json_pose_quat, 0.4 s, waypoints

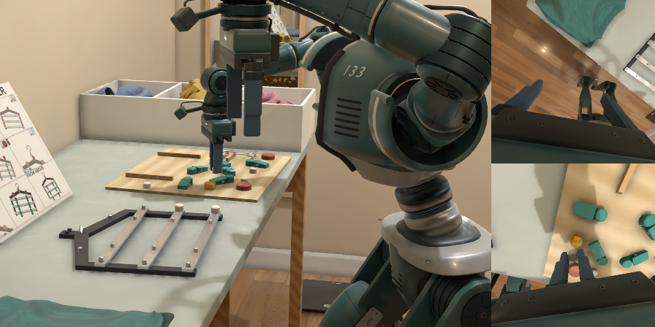R 268 -481 66, 0 0 -100, 10 -100 0, 18. L 371 330 346, 0 0 -100, 0 -100 0, 110. Base. Camera 585 1377 556, -20 -95 -25, -98 20 2
{"right": {"position": [0.268, -0.481, 0.066], "rotation": [0.001, 0.999, 0.048, -0.002], "gripper": 0.018}, "left": {"position": [0.371, 0.330, 0.346], "rotation": [0.000, 1.000, 0.000, 0.000], "gripper": 0.110}, "base": [0.000, 0.000, 0.000]}

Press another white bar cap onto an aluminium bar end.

{"right": {"position": [0.390, -0.383, 0.068], "rotation": [0.000, 0.999, 0.048, 0.000], "gripper": 0.009}}
